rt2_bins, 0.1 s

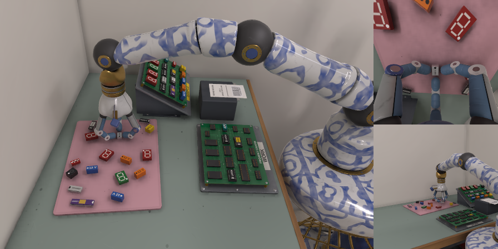R 687 -53 11, -1 0 -100, 94 -34 -1, 23, tips 0 -20 132, 16 10 132, -17 9 133. Base. Camera 524 604 594, -3 -78 -63, -100 0 6

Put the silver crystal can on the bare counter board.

0 128 128 128 128 128 128 220 128 128 128 126 127 126 128 128 128 128 128 128
